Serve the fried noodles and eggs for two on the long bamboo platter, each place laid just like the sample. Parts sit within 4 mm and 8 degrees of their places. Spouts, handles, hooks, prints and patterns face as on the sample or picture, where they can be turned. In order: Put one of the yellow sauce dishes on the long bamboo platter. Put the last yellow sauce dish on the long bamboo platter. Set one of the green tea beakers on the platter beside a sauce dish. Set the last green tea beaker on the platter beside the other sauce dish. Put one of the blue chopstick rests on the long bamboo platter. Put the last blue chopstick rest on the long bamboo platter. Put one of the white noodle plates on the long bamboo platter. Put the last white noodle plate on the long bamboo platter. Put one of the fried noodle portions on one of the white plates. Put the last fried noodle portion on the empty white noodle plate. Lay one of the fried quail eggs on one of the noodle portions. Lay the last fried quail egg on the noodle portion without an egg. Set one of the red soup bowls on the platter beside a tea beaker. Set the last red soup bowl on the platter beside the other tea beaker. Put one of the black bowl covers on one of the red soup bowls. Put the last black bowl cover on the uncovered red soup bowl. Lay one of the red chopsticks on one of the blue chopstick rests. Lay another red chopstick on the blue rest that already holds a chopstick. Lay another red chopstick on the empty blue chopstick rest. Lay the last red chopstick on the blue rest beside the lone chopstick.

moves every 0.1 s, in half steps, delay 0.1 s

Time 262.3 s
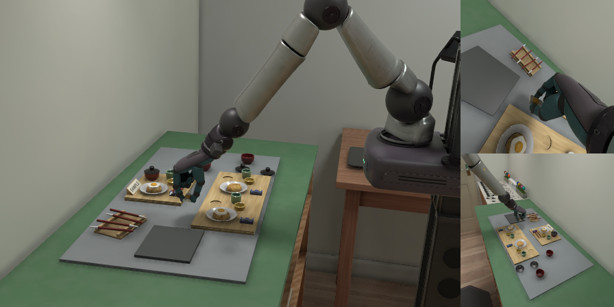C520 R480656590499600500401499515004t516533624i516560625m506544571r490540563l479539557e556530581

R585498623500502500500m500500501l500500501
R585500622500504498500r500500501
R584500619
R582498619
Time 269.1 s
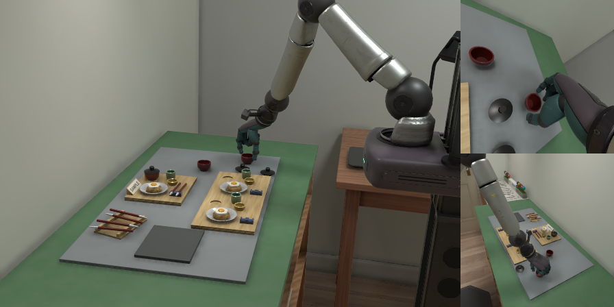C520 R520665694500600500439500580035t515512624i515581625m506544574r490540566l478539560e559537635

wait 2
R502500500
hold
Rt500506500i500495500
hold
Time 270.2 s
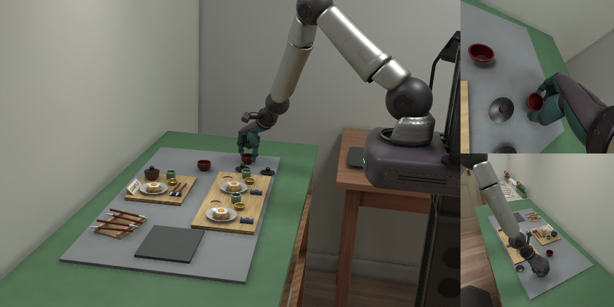C520 R520665694500600500439500580026t515518625i515575626m506544574r490540566l478539560e559537636

Rt501508498i501492498m500500497r500500497l501500497
R500496498
R499480496t500509499i501492499m500500497r500500497l501500497
R496462487m500500497r500500497
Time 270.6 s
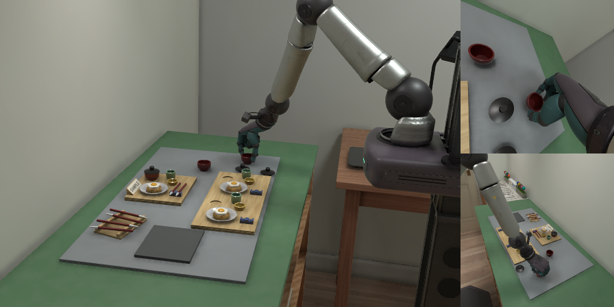C520 R520665694500600500440500580025t515519624i515574625m506544571r490540563l479539557e559537635

R487446463500498500500m500500497r500500497l500500498
R475440434500494500500m500500497r500500497l500500498
R463454404500490500500
R453470381500488500500t501508499i501491499m500500497r500501497l500501498
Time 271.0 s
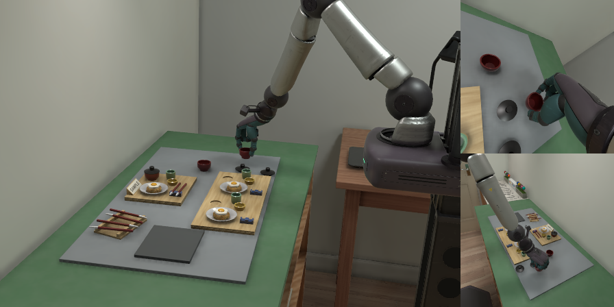C520 R517657686499600500438500578024t515520624i515574625m506544567r491540559l479539554e561530627

R449486371500488500500
R445494366500488500500m500500497l500501498
R448502372500488500500m500501498r499501499
R452510383498488500500
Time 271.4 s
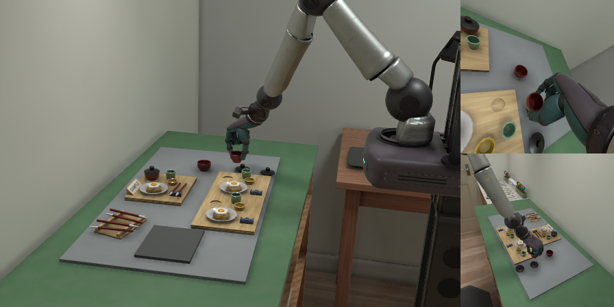C520 R508655666499600500433499574025t515519624i515574625m506544564r490541557l479540552e556529610

R465524412
R480532441498494500500m500500499r500501499l500501499
R491528470500496500500
hold
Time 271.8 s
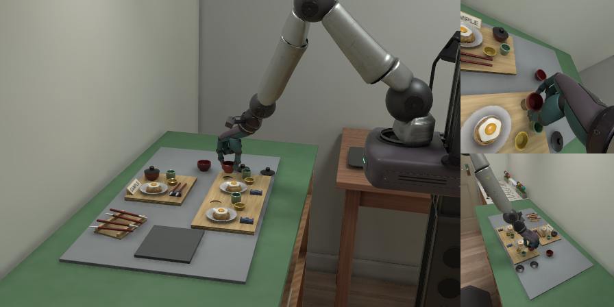C520 R504660654500600500430500571025t515519624i515574625m506545563r490542556l478541551e552532601

hold
hold
R502500500
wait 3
R502504502e493508493
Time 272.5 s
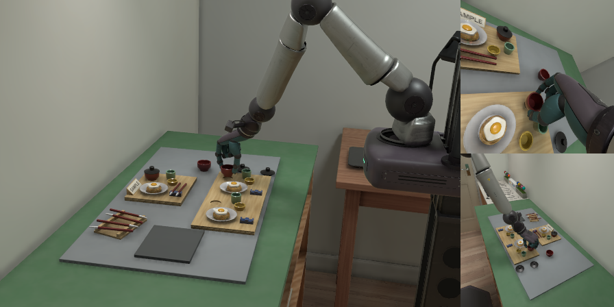C520 R503660654500600500429500571025t515519624i515574625m506545563r490542556l478542551e551533601

R501510504e489512494
R501514504e487516495
R501514504e488514500
R502512502e492512501
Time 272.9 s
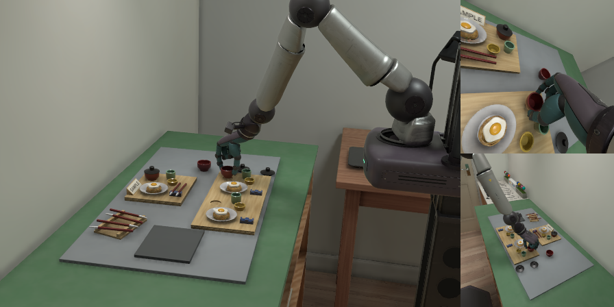C520 R503662654500600500429500571025t515519624i515574625m506545563r490542556l478542551e550535600

R502510500e493508503
R502506500
hold
hold
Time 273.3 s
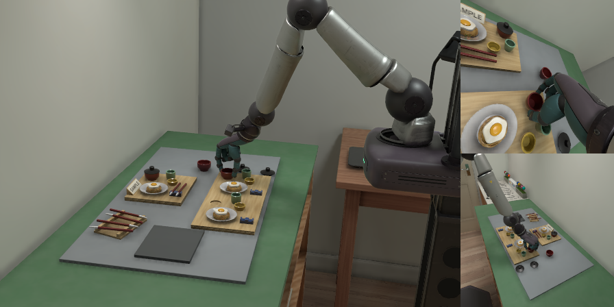C520 R503664654500600500429500571025t515519624i515574625m506545563r490542556l478542551e549536600

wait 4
R504498503
hold
hold
hold
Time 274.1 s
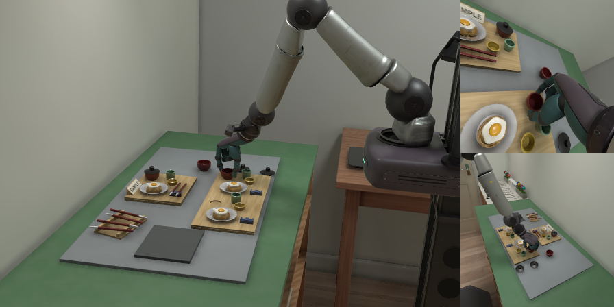C520 R504664654500600500429500571025t515519624i515574625m506545563r490542556l478542551e549535601

R502500500
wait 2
Rt500504499i500496499
Rt500501500i500500501
Rt500498500i500502500
Rt500496500i500504500
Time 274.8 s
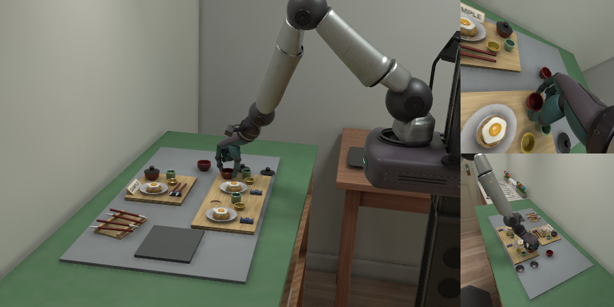C520 R503664654500600500429500571026t515519624i515575626m506545563r490542556l478542551e549536601

Rt500493500i500506499m500499503r500499502l500499501
Ri500505500m500499507r500497503l501497503
Rt500497500m500498507r500499506l501498505
Rm500500506r500500504
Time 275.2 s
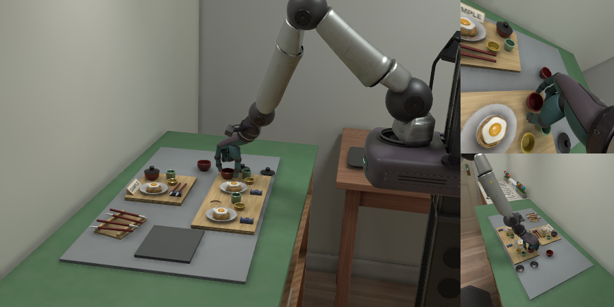C520 R503664654500600500429500571035t515512624i515582625m506543569r490540560l479539554e549536601

R500490502m500500505r500500503l500500502
R499476506500502500500r500500502l500500502
R487464518500506500500r500500502
R470460539500514500500r500500502l500500502
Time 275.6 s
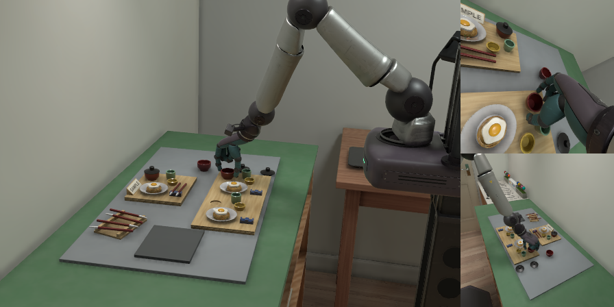C520 R503662655500600500430500571035t515512624i515582625m506543573r490540563l478539557e550534601

R450466560500522500500r500500502
R434480579500530500500r500500502l501500502
R427490586500532500500
R427496586500532500500
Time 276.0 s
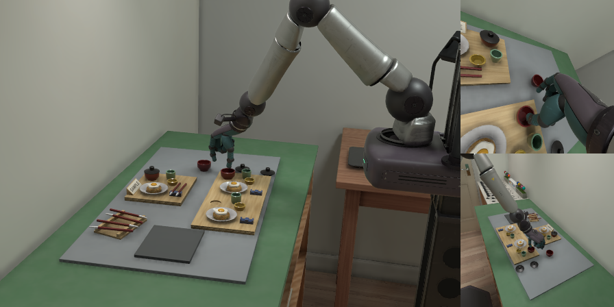C520 R495657664500600500438500579035t515512624i515582625m506543574r490540566l479539559e548537603

R438500574500526500500
R453508554500520500500
R471512535
hold
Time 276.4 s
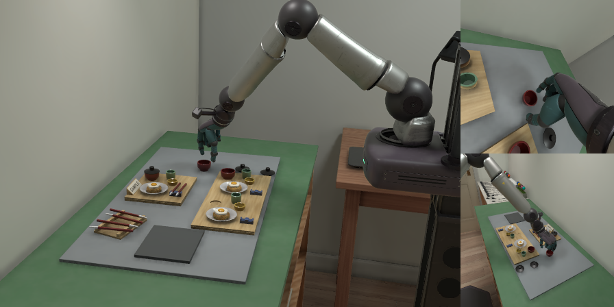C520 R486658675501600499450501587035t515512624i515582625m506543574r490540566l479539560e543544606

hold
hold
hold
hold
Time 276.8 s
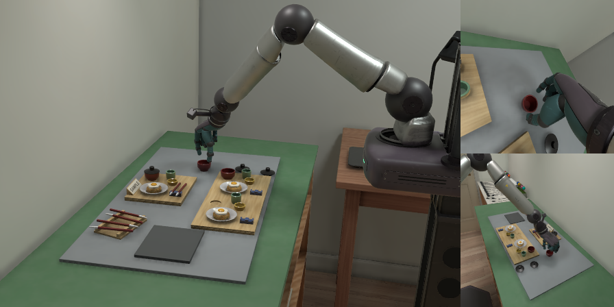C520 R484659676500600500451501587035t515512624i515582625m506543574r490540566l479539560e542546606

R502514500
R502530500502502500500
R502540500
R502538500
R502524500500500502500
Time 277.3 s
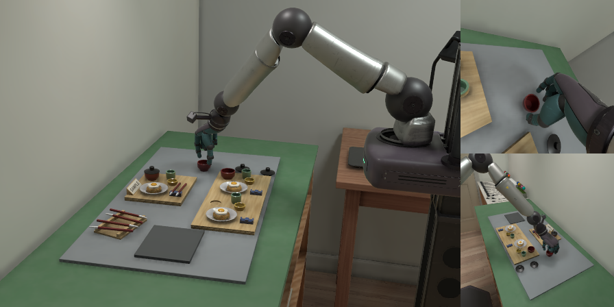C520 R484663677500600500452500588035t515512624i515582625m506543574r490540566l479539560e540550606

hold
hold
hold
hold
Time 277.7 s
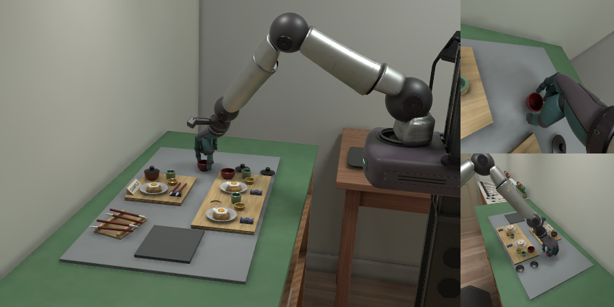C520 R484666677500600500452500588035t515512624i515582625m506543574r490540566l479539560e540551606

Rt500505500i500495500
hold
Rt500505500i500495500
Rt500504500i500495500
Rt500504500i500495500
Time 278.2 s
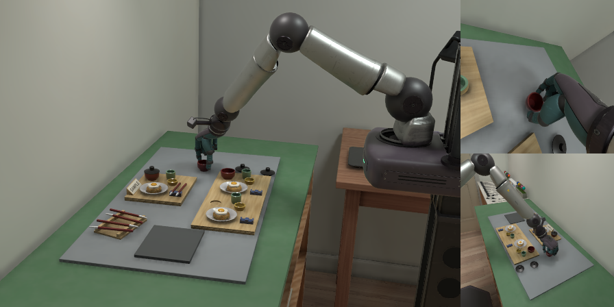C520 R484666677500600500452500588026t515518624i515575626m506543574r490540566l479539560e540551606

Rt500504500i500495500
Rt500503499
Rt500507499i501492499m500500498r500500497l500500498
R502496498t500508499i501492498m500500497
R503480496t501510499i501490498m500500497r500500497l501500497
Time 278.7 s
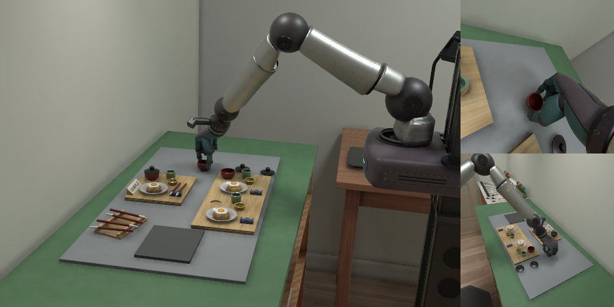C520 R484666676500600500452500588025t515518624i515573625m507543571r490540563l479539558e540551606

R505462487500498500500m500500497r500500497
R508448459500494500500m500500497r500500497l501501497
R514448425500490500500m500500497r500500497
R518462391500488500500
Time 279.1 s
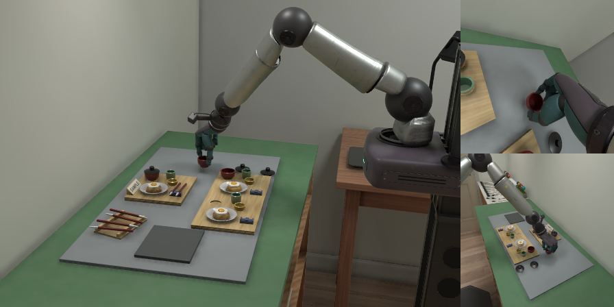C520 R485659672500600500450500586024t515519624i515573625m507543568r490540560l479540555e543545602

R522478370500486500500m500500497r500501497l500500498
R524490360500484500500
R525496356500482500500
R525498356500482500500m500501498r499501498l500501499
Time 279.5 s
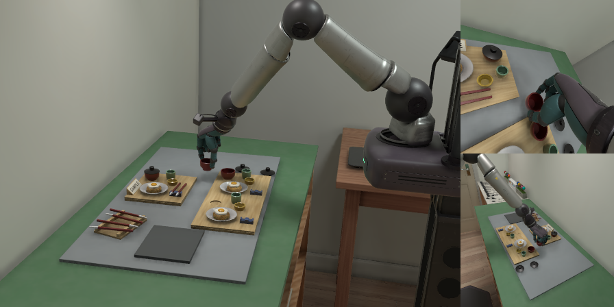C520 R488657651499600500443499582024t515519624i515573625m507543565r491541558l479540553e547539586

R525500356500482500500
R525500356500484498500
R525498356500484500500m500501499r500501499l500501499
R523500362500484500500
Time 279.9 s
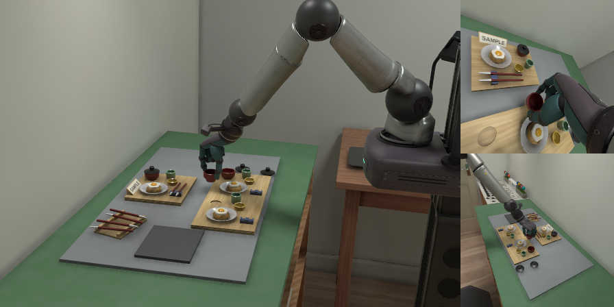C520 R492657625500600501435499576025t515519624i515573625m507545563r490542556l478541551e553538569

R523504374498484500500
R520516404
R514524435498492500500
R509522465500496500500
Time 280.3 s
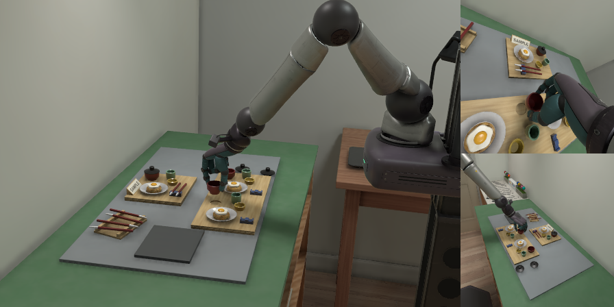C520 R495659610500600500430500571025t515519624i515573625m507545563r490542556l478542551e559539557

R505514485
hold
hold
hold
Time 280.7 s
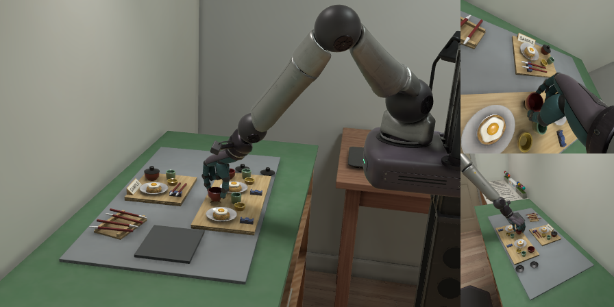C520 R495661609500600500430500571025t515519624i515573625m507545563r490542556l478542551e559541555

R502504502
R502510502
R502514502498500500500
R502514502
R502512502
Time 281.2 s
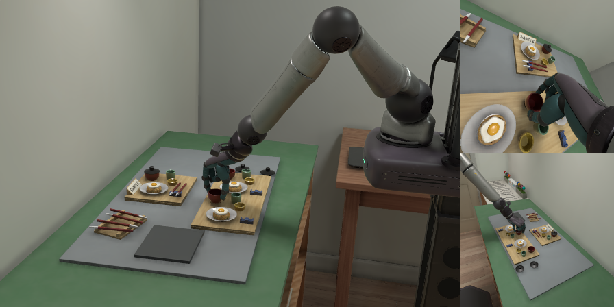C520 R495662609500600500430500571025t515519624i515573625m507545563r490542556l478542551e558542555

R502510502
hold
hold
hold
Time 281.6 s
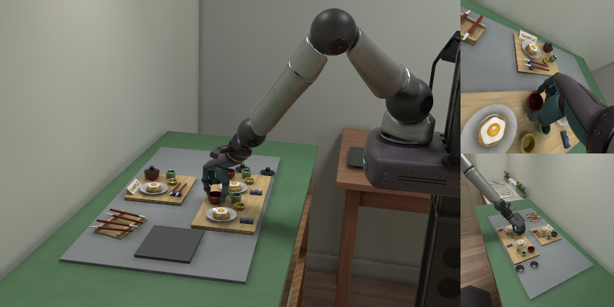C520 R495664609500600500430500571026t515518624i515573625m507545563r490542556l478542551e557543555

hold
Rt500505499i500495499
Rt500499500i500499500
Rt500498500i500502500
Rt500496500i500504500
Rt500495500i500507500m500499503r500499502l500499501
Rt500497500m500499507r500497503l501497503
Ri500503500m500498507r500499506l501498505
